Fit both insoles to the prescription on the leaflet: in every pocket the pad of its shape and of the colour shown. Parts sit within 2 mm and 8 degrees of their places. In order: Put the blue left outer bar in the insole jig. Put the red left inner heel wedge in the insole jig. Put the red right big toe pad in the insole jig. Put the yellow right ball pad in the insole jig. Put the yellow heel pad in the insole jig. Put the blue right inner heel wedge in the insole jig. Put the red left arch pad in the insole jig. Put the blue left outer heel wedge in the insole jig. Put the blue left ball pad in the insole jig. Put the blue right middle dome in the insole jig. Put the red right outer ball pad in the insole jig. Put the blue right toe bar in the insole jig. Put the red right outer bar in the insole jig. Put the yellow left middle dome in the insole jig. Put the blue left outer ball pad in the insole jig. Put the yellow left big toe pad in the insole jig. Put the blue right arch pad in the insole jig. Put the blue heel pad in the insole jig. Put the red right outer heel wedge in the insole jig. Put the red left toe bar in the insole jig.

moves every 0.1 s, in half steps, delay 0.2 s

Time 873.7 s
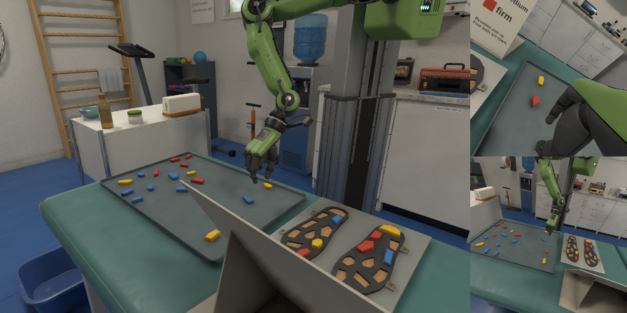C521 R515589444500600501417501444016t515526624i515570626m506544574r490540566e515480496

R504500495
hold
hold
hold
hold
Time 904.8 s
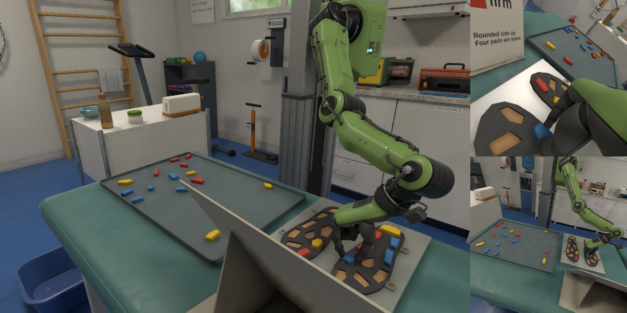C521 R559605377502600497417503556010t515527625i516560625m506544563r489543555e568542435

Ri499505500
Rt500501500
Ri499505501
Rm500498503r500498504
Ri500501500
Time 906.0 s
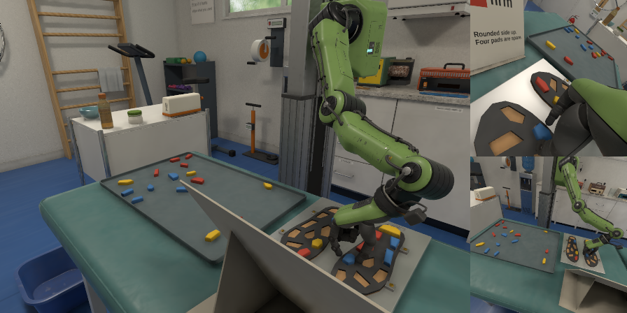C521 R559605377502600498417503556013t515527624i515567625m506543567r489541559e568541435

R501454502t500499500m500500505r501499504e498460501
R501450502r500499505e496460502
R500454500m500501505r500500504e498460501
R498460501m500500502r500500503e500460500
R500458500m500500502e500458500
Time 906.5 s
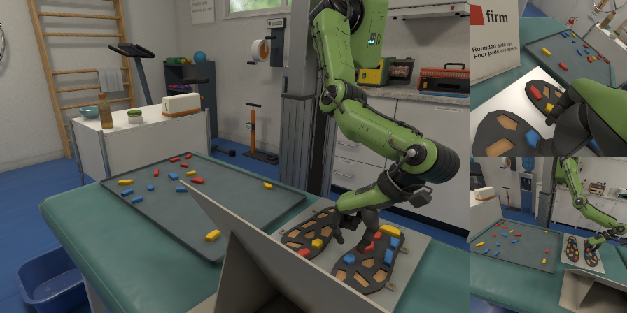C521 R559595377502600498417503556013t515527624i515567625m506543571r490540564e567531435

R501460502e500458500
R501470502e504458498
R500486500e504472498
hold
R500500500
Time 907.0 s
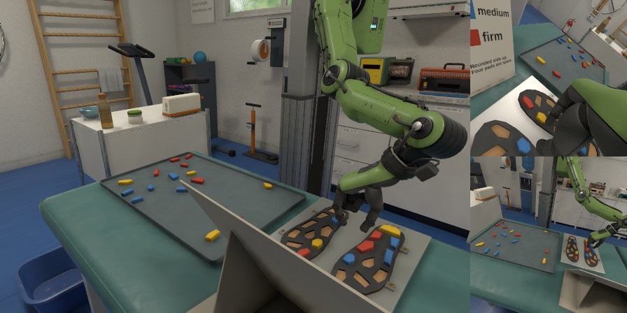C521 R559585377502600498417503556013t515527624i515567625m506543574r490540566e568521435

hold
hold
hold
B492500496
B478500489
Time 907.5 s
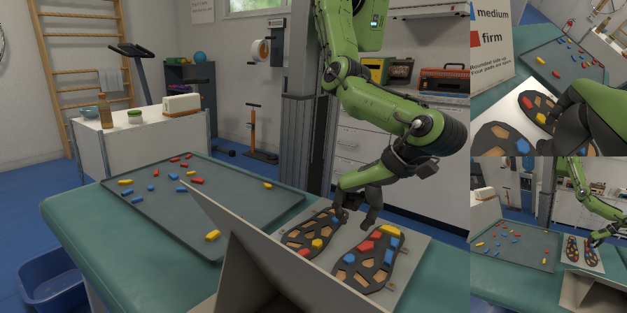C521 R559585377502600498417503556013t515527624i515567625m506543574r490540566e568521435

B465501483
B460501479
B466501483
B480500491
hold
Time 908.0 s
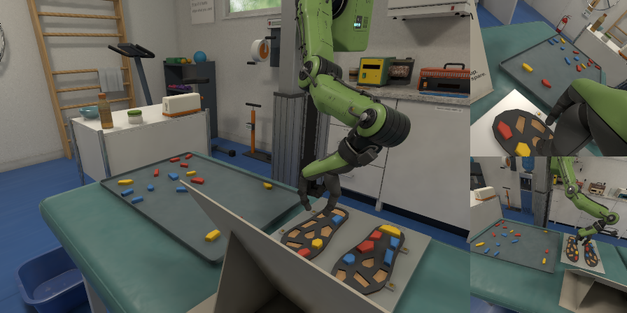C521 R539584394503600497421504561013t515527624i515567625m506543574r490540566e552521451

hold
hold
hold
hold
hold
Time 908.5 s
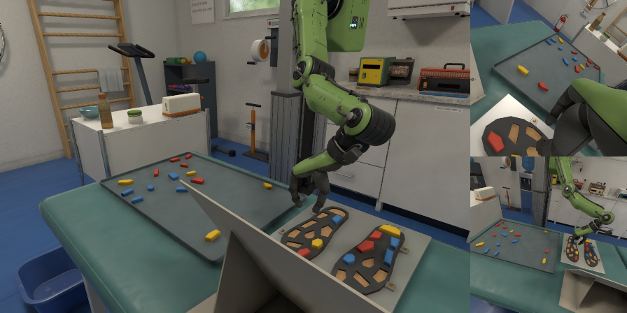C521 R539585395502600498421503561013t515527624i515567625m506543574r490540566e551521452

hold
R457512509496486506500t500496500i500503500
R412524521495472512500
R395526527494470514500t500497500
R397524528495472516500
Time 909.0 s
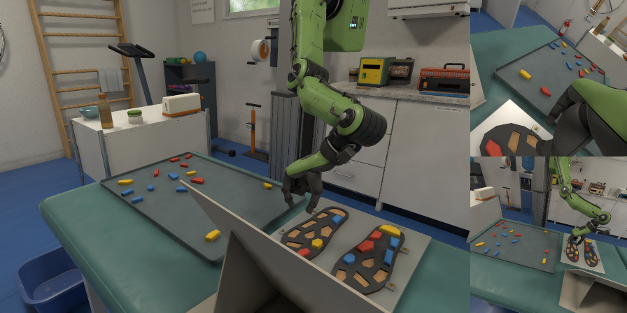C521 R530588397498600496415501553017t515524624i515569625m506543574r490540566e544525457

R401522531496474518500
R403518534497474520500
R401514535497474520500
R398512537497474520500
R399512536498474519500
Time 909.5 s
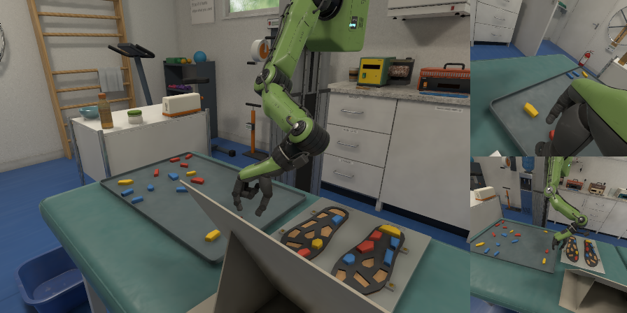C521 R501593405483598490405487529018t515524624i515570625m506543574r490540566e523529473

R401510535500472518500
R400508538499470516500
R399506540501470515500
R401506544504468512500
R402506546505468509500
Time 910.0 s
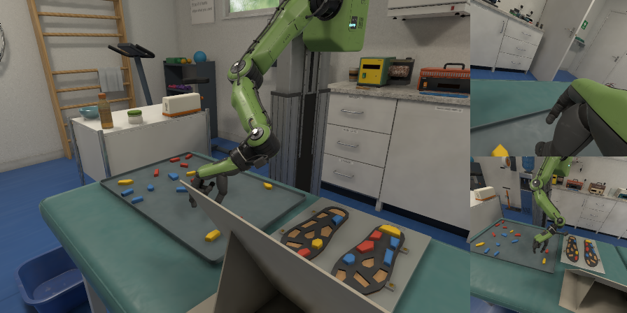C521 R473596415471594483404471503018t515524624i515570625m506543574r490540566e504522487

R403506548507468505500
R405506551510468502500
R411506555511470499500
R417504556513472495500
R424504557514474493500
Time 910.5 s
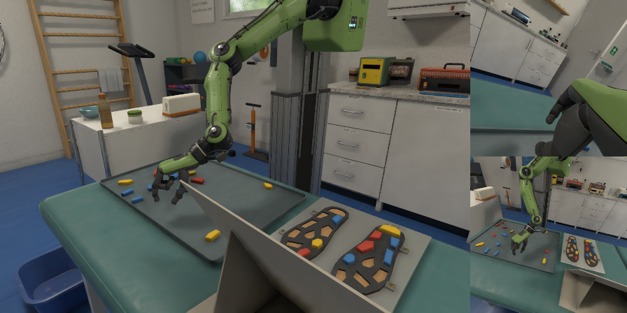C521 R446598429473595482410469471018t515524624i515570625m506543574r490540566e490508497

R430502561513476491500
R435500565514480488500
R438498568514482488500
R443496572514482488500
R450496577513484486500
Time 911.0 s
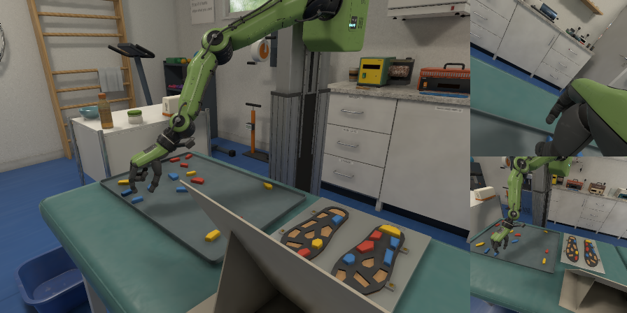C521 R427599446485598490416482448018t515524624i515570625m506543574r490540566e485501502

R457496583513484486500
R465496585511486487500
R478498574507488487500
R489498557504492491500
R498500530503496496500
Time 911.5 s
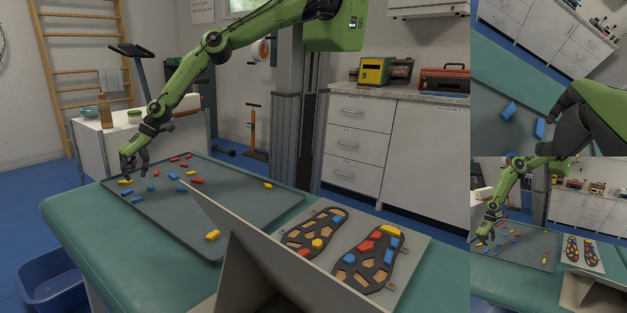C521 R417598469499600499423498436018t515524624i515570625m506543574r490540566e485503508

R500500509502498499500
hold
hold
hold
R531520486502500499500
R562538472504500498500
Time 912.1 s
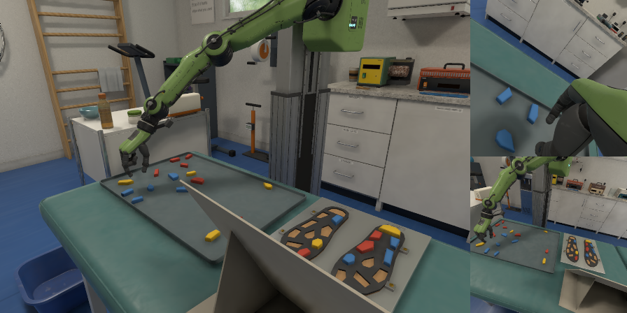C521 R416598473500600501425501434018t515524624i515570625m506543574r490540566e485503509

R553536477
R528528488498500501500
R513522495
R506518499498500501500
R502514499498500501500
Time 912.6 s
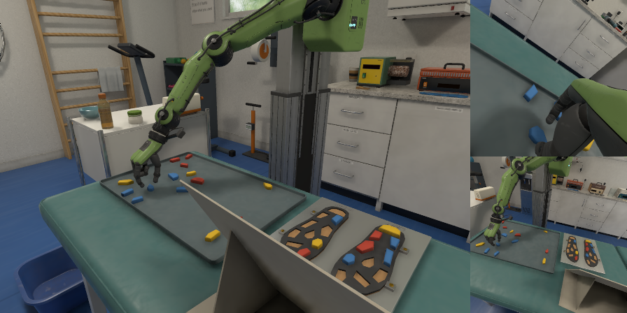C521 R427606468501600501425501434018t515524624i515570625m506543574r490540566e486505510

R502510499
hold
R500500500
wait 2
Rt500504500i500497500
Rt500505500i500496500
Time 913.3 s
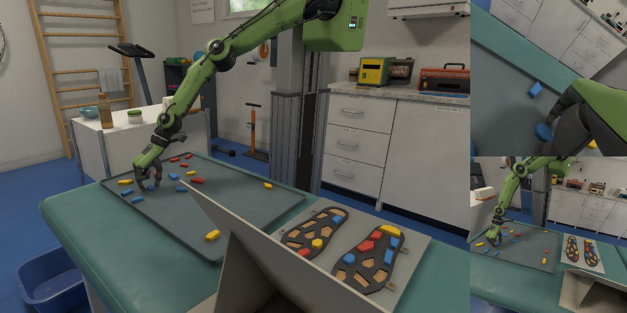C521 R427609468500600500425500434018t515524624i515570625m506543574r490540566e488508510

Ri500496500
Rt500504500i500496500
Rt500503500i500496500
Rt500503500i500496500
Rt500503500i500496500
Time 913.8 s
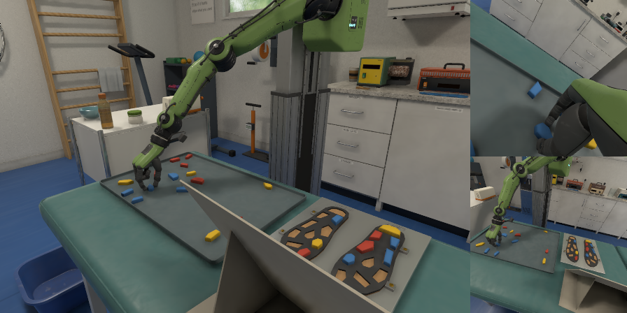C521 R427609468500600500425500434010t515530624i515565625m506543574r490540566e488508510

Rt500501500i500498500
Rt500505498i501494498m500500499r500500499
Rt501510497i502490497m500500497r500500497
hold
R500496500t501511497i501490497m500500497r500500497
R500490500m500500497r500500497
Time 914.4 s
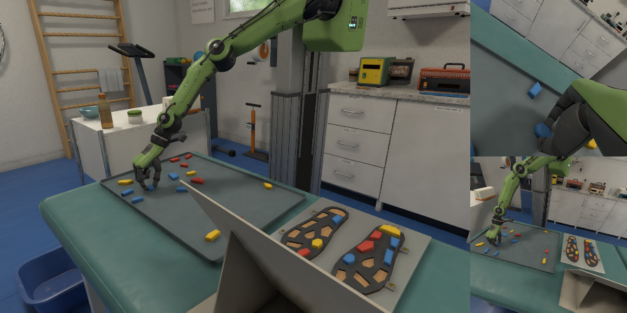C521 R427609468500600500425500434007t515531624i516562625m506543572r490540563e488508510

R499480498502500499500m500500497
R501474493504502498500m500500497r500500497
R509468461500508504500
R521464431495512512500m500500497r500501497
R539474422491514514500
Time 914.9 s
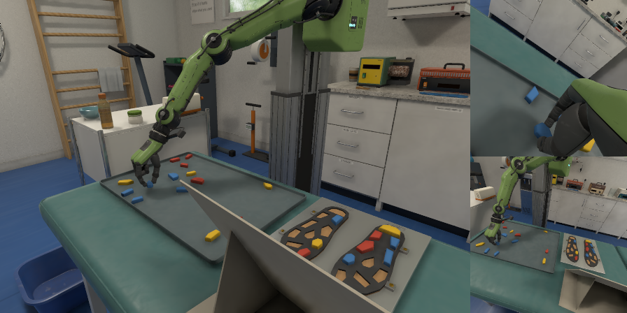C521 R427603464499600501423500436007t515531624i515562625m507543567r490540559e484499508

R553484428489514513500m500500497r500501498
R562492437486514512500
R568496440485514510500
R572498443484516508500m500501499r500501499
R575498446484520508500
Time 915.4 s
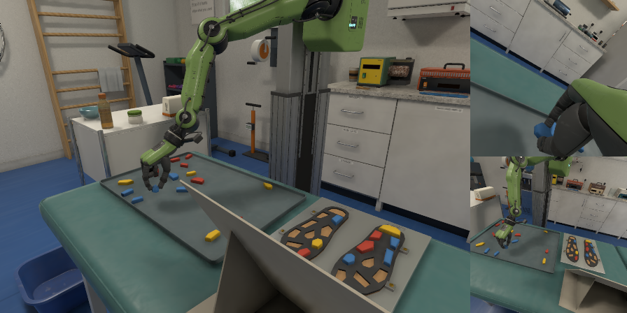C521 R441599445487599490416484448007t515531624i515562625m507544564r490542557e483494501

R580500450484522508500
R584498450485524506500
R588498448486528503500
R592498451489530501500
R593498452494532496500
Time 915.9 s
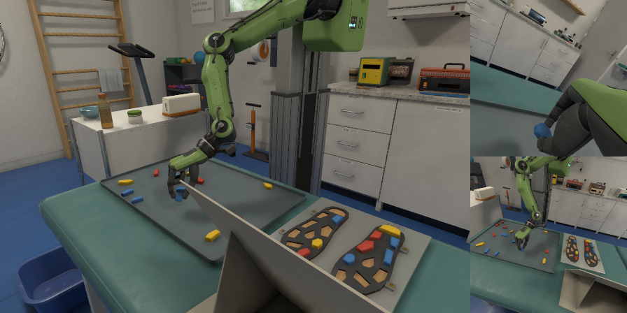C521 R464598430478595480408472471007t515531624i515562625m507544563r490543556e489508499

R593500454496532493500
R595502458499530489500
R596502460500530487500
R594502461502530486500
R594502461505528484500
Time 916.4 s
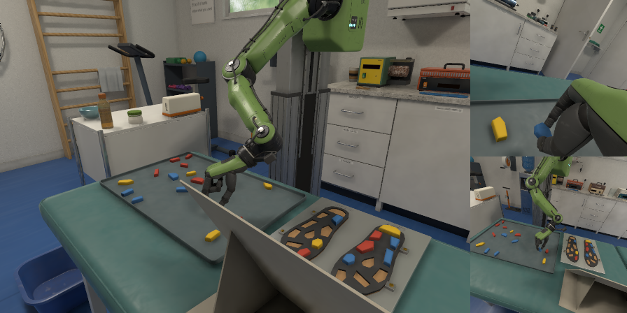C521 R490598417479596483402479501007t515531624i515562625m507544563r490543556e507526490

R596502460507528483500
R597500461506528481500
R599500465509530482500
R594500469509530482500
R576500477509528486500
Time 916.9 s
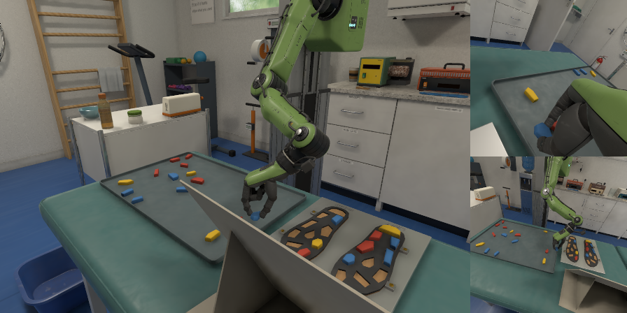C521 R517599407493600494404495528007t515531624i515562625m507544563r490543556e531533473

R552500487509522491500
R526500493504512495500
R508500498
hold
hold
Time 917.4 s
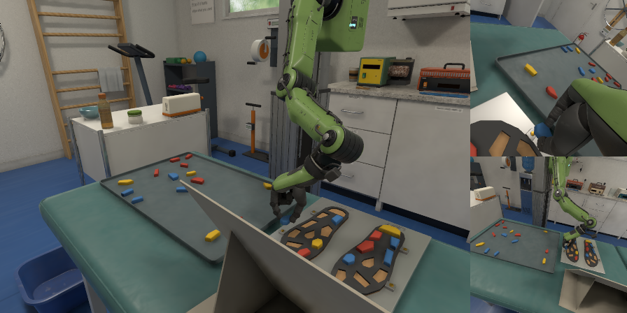C521 R530599404500600500410500543007t515531624i515562625m507544563r490543556e543530464

hold
hold
B500500505
B500500518
R500500500 B500500533
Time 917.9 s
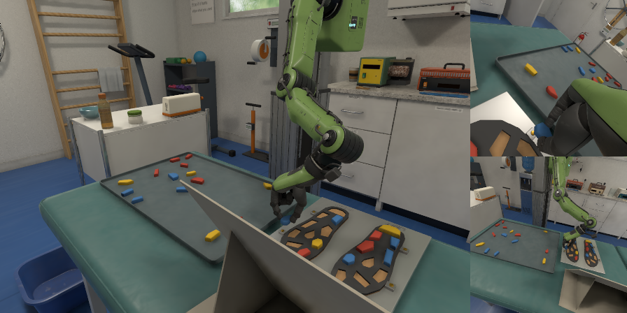C521 R530599404500600500409500542007t515531624i515562625m507544563r490543556e543530463

B500500538
R503498501 B500500529
hold
hold
R497502499
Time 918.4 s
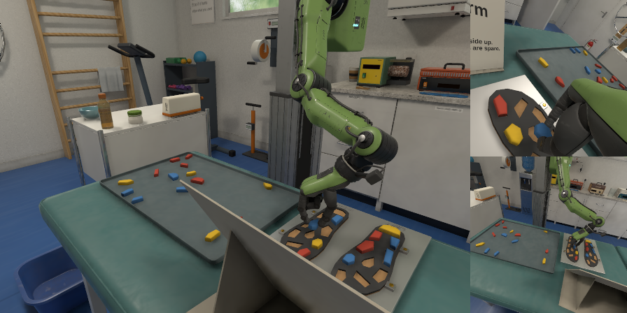C521 R546599399500600500406500533007t515531624i515562625m507544563r490543556e553531460

hold
hold
hold
hold
R494512501500504500500
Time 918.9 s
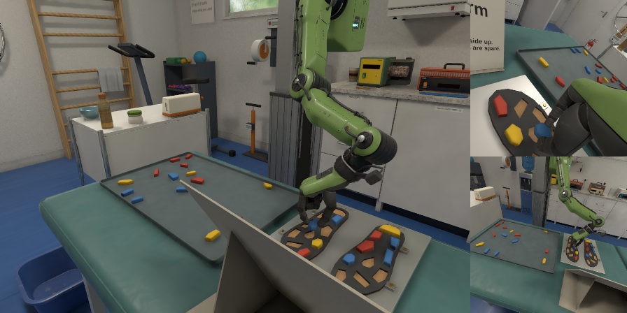C521 R545599399500600500406500533007t515531624i515562625m507544563r490543556e552530460

R490522503500510500500
R494522501
R498516501
R500510500499500498500
R500508500
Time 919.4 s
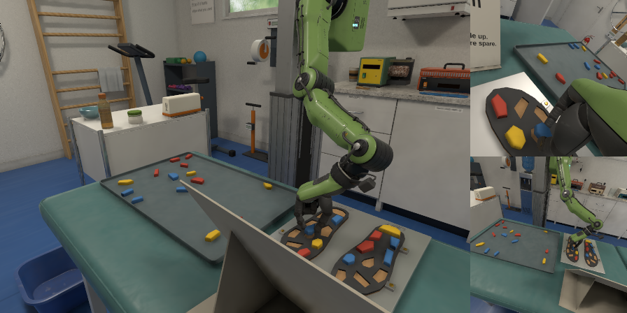C521 R544604399500600500407500538007t515531624i515562625m507544563r490543556e554529458

R500506500
R501506502
hold
hold
Rt500508498i501493498
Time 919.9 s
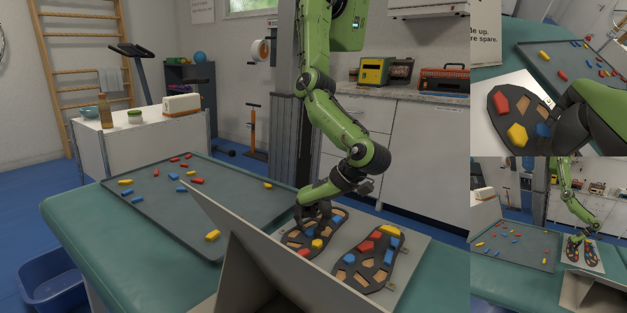C521 R544605399501600499407501538007t515531624i515562625m507544563r490543556e555529458

Rt500503499i500498499
Rt500499500i500501500
Rt500498500i500502500
Rt500498500i500502500
Ri500502500
hold
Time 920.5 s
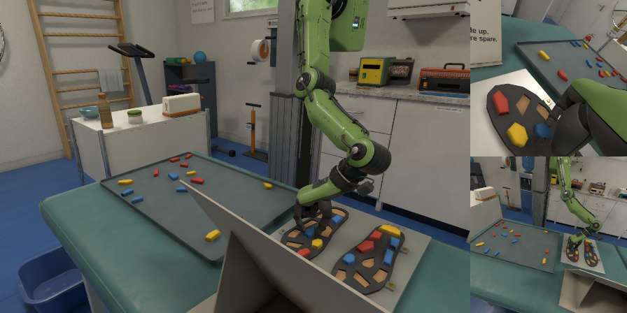C521 R544605399501600499407501538010t515529624i515564625m507544563r490543556e555529458

hold
Ri500502500
hold
R499498498
R500494500
R500490500t500499500m500499503r500499502
R500484500501500502500m500500506r500499505
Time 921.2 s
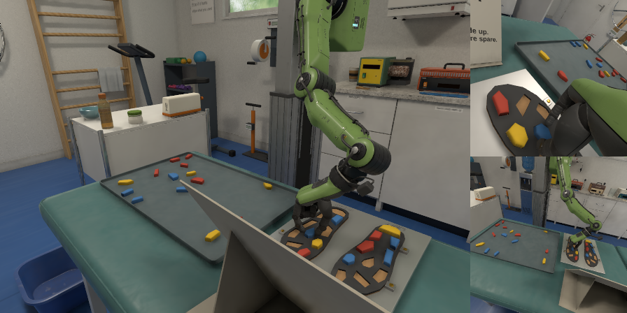C521 R544605399501600499407501538012t515528624i515566625m507544563r490543556e555529458

R501476502502498504500m500499507r500497506
R498478514502488504500t500499500m500500505r500498506
R493482526502476504500m499500505r500499505
R489486539500468504500m499500502
R489488544499466503500i499501501m500500502
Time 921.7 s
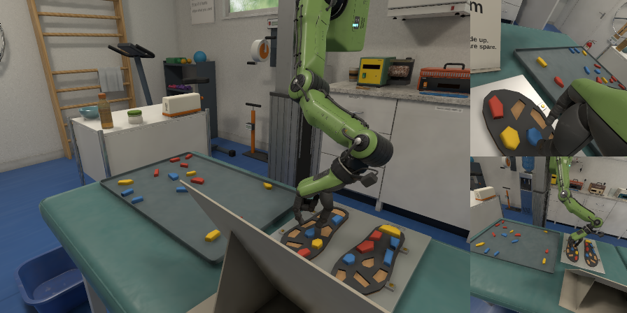C521 R543600402498600501404498529013t515527624i515567625m507543571r490540564e549533463

R492492542501470502500m500500502r500500501
R496494531501476502500
R499498516i500499500
hold
R500502500500500500500
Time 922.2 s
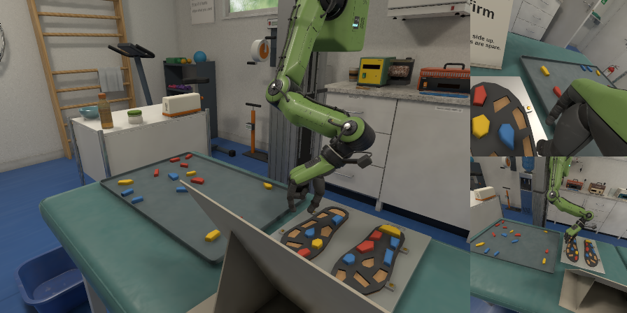C521 R541597411496600499400496505014t515527624i515568626m506543574r490540566e536536476

R500500500
hold
hold
B499500495
B498500486
B497500475
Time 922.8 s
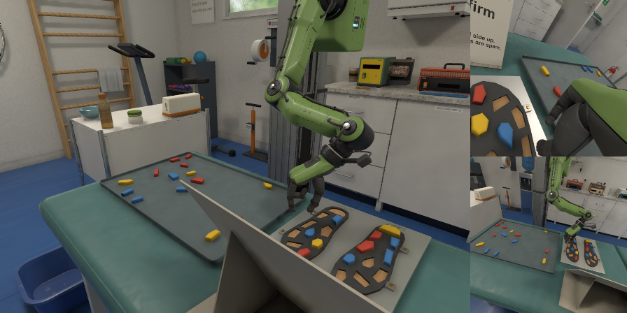C521 R541597411496600499400496505014t515527624i515568626m506543574r490540566e536536476

R498500501 B496500465
R498500501 B495500456
B493500448
R499500503 B492500441
R499500503 B492501434
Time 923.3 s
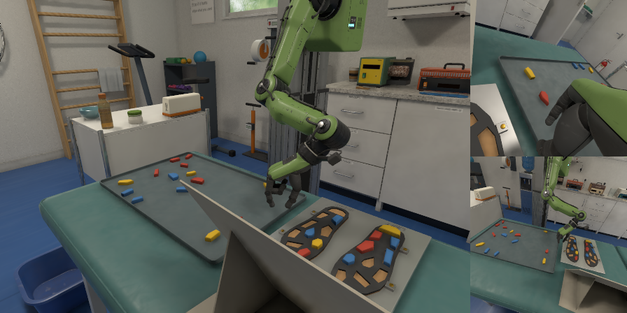C521 R522597420495600500402495517014t515527624i515568626m506543574r490540566e524536486

B491501430
R500500500 B490501426
B490501423
B490501421
B490501421
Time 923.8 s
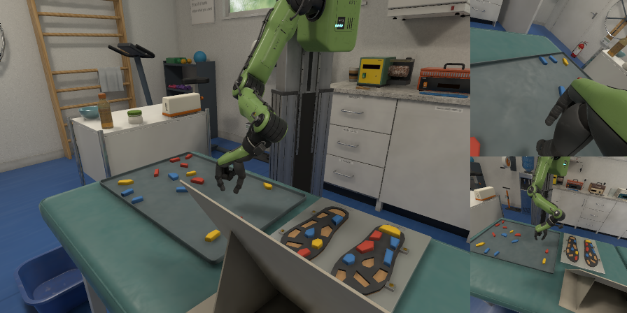C521 R487598446495600501410495542014t515527624i515568626m506543574r490540566e505536511

B490501422
B490501424
B491501429
B492501434
B492501440
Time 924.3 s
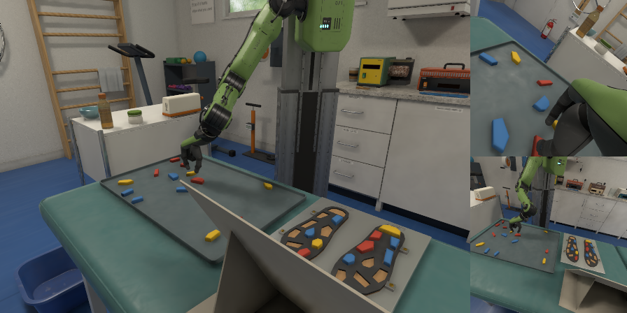C521 R457598486496600502426495567014t515527624i515568626m506543574r490540566e494536541

B493501447
B494500456
B496500464
R501498497 B497500473
B498500483
